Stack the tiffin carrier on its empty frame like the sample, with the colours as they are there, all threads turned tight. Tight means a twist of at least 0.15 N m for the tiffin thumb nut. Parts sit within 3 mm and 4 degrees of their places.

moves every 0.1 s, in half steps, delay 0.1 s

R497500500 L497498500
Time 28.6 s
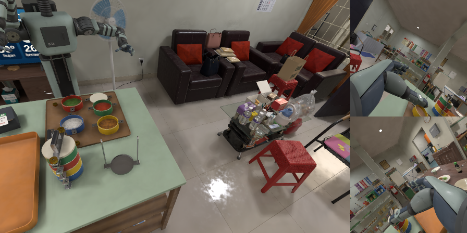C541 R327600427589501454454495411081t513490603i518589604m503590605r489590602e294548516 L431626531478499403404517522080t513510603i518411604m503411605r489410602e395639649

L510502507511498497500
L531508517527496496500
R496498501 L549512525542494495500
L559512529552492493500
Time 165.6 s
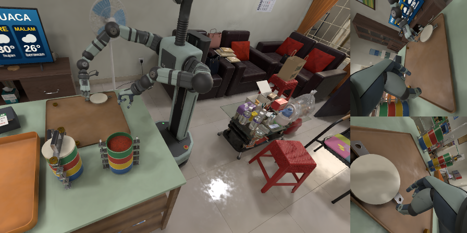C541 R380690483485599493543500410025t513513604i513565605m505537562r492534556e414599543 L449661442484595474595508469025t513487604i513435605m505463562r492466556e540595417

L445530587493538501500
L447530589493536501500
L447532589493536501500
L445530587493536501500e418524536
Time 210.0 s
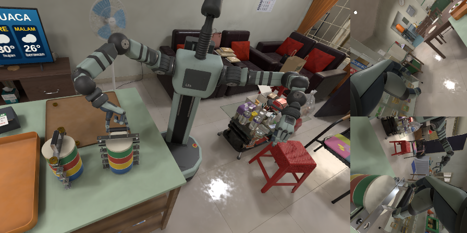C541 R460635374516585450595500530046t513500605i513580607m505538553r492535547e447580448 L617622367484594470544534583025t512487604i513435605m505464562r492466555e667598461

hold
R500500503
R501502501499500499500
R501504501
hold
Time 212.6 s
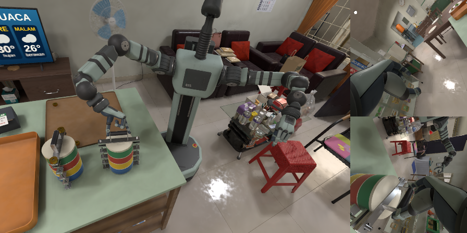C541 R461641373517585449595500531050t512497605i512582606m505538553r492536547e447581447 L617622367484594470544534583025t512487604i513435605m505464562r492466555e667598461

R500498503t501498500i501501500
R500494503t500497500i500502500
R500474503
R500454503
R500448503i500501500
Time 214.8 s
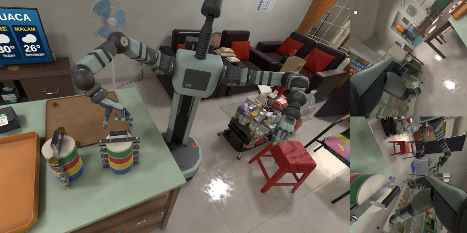C541 R461629373517585449595500531081t512490603i520588605m505589606r492534555e446579450 L617622367484594470544534583025t512487604i513435605m505464562r492466555e667598461

R461506535504526499500t500511501i500493500m500491500
R441510549507542496500t500511500i500493499m500490500
R426516561510552496500t500511500i500493499m500489500
R419518566510556496500t500504500i500493499m500489500
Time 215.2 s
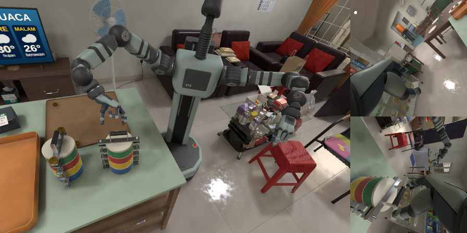C541 R452631380508586450599497511065t513502605i520579606m505580605r492534555e446572457 L617622367484594470544534583025t512487604i513435605m505464562r492466555e667598461

R420518564510560496500t500505500m500495500
R420520564513560496500i500495500m500496500
R419520563513560496500i500499500m500499500e514478523
R419520563510560496500t501511499i500495500m500494499r500500499e518484502
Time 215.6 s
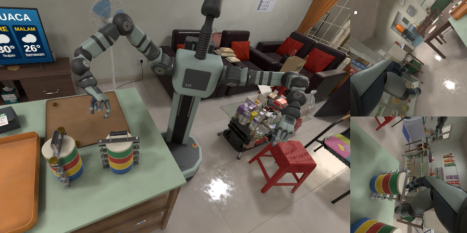C541 R431637396488591460592495461049t512509605i520571605m505570605r492534555e449563469 L617622367484594470544534583025t512487604i513435605m505464562r492466555e667598461

R419522563510560496500t501500500i500499500m500499500r500500501e517492486
R419524563510558493500t500498500i500498500e509502477
R417526561507558493500r500500501e499510479
R416528563506558494500e489512494
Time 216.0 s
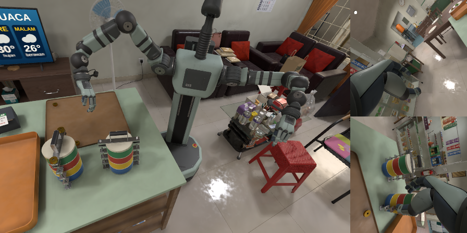C541 R415641408478594473569495428044t513512604i520569605m505568605r492534555e451563467 L617622367484594470543534583025t512487604i513435605m505464562r492466555e667598461

R417532564506558492500e480514505
R419532563504558490500e476522498
R417534561503558492500e473524501
R419538560500558492500e470524512
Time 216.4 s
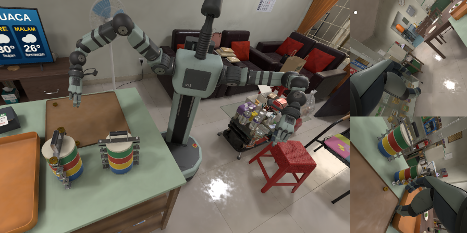C541 R396649422476596487530495405046t513510604i520568605m505569605r492534556e447566466 L617622367484594470544534583025t512487604i513435605m505464562r492466555e667598461

R419540560499558490500
R420540561499558490500
R422540560499560490500
R423542559497560489500e469536508
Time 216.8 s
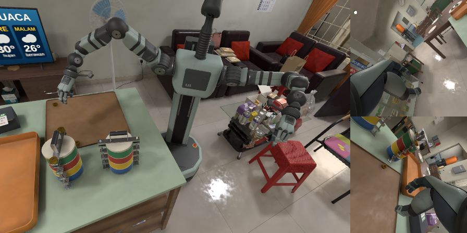C541 R378658436481598497485494401046t513510604i520568605m505569605r492534556e440572470 L616622367484594470544534583025t512487604i513435605m505464562r492466555e667598461

R424542557496560490500e469542502
R423544559496560490500e467544510
R424544560496560490500
R423544561496558490500
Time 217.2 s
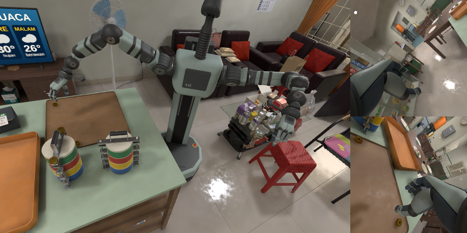C541 R360668449490599502441495419046t513510604i520568605m505569605r492534556e432581473 L616622367484594470544534583025t512487604i513435605m505464562r492466555e667598461

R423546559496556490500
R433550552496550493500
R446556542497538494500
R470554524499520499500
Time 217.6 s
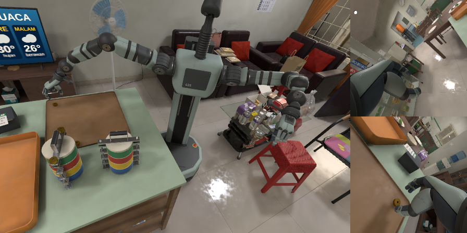C541 R344679461498600501413499451046t513510604i520568605m505569605r492534556e425594479 L616622367484594470544534583025t512487604i513435605m505464562r492466555e667598461

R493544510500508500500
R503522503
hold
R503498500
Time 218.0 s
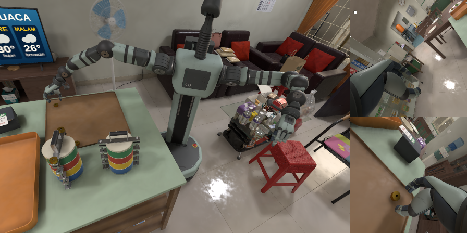C541 R340688464500600501408500460046t513510604i520568605m505569605r492534556e422604482 L616622367484594470544534583025t512487604i513435605m505464562r492466555e667598461

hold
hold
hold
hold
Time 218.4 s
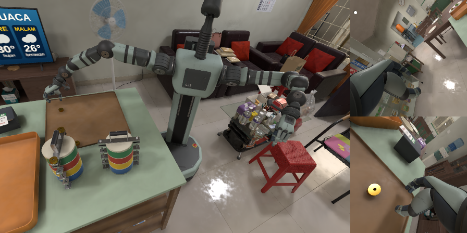C541 R340689464500600501409500460046t513510604i520568605m505569605r492534556e422604482 L616622367484594470544534583025t512487604i513435605m505464562r492466555e667598461

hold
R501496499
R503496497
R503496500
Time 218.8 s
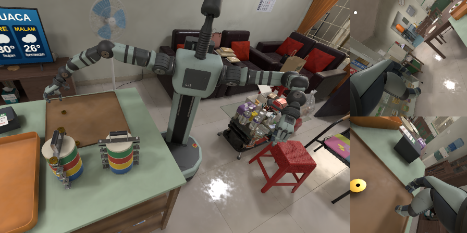C541 R340688464500600501409500460046t513510604i520568605m505569605r492534556e422604482 L616622367484594470544534583025t512487604i513435605m505464562r492466555e667598461

hold
hold
R519490487499498501500
R537482472499496501500
R553476462500496500500
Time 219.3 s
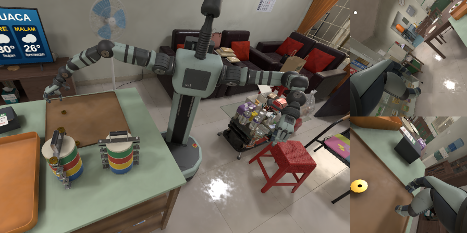C541 R342687462499600500409499458046t513510604i520568605m505569605r492534556e423599479 L616622367484594470544534583025t512487604i513435605m505464562r492466555e667598461

R556476460500494500500
R546480467
R530486479499498499500
R516492490
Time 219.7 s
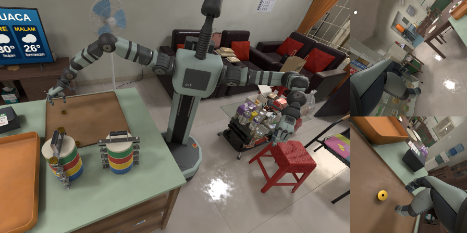C541 R353683453499600500410499456046t513510604i520568605m505569605r492534556e428589473 L617622367484594470544534583025t512487604i513435605m505464562r492466555e667598461

hold
hold
hold
hold
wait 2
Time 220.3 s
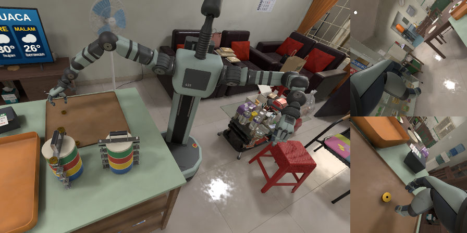C541 R354682453500600500411500455046t513510604i520568605m505569605r492534556e428589473 L616622367484594470544534583025t512487604i513435605m505464562r492466555e667598461

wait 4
R503498500
R507496499
R510496496500498500500
R520504486
R530514479500498500500
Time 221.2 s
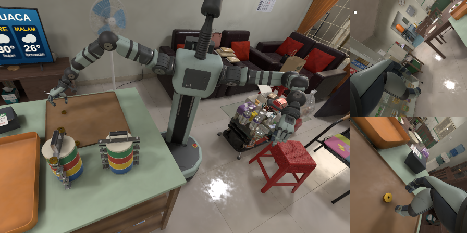C541 R356683451500600500411500455046t513510604i520568605m505569605r492534556e429588471 L616622367484594470544534583025t512487604i513435605m505464562r492466555e667598461

R521528487500498500500
R507534496
R500524503
R500508503
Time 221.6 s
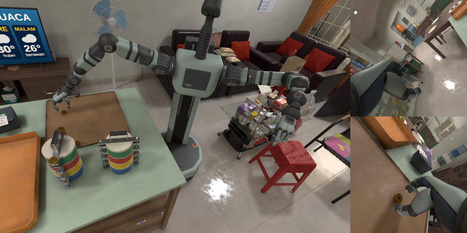C541 R359689449500600500411500454046t513510604i520568605m505569605r492534556e428591470 L616622367484594470544534583025t512487604i513435605m505464562r492466555e667598461

hold
hold
R501512499t500502500i500498500m500498500
R499526499t500506500i500495500m500495500
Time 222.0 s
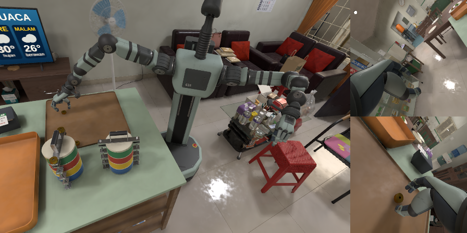C541 R359689449500600500411500454046t513510604i520568605m505569605r492534556e428591470 L617622367484594470544534583025t512487604i513435605m505464562r492466555e667598461

R499530501t500509500i500492500m500491500
R501526501t500511500i500490500m500490500
R501514501t500505500i500495500m500495500
Rt500505499i500497500m500497499r500500499
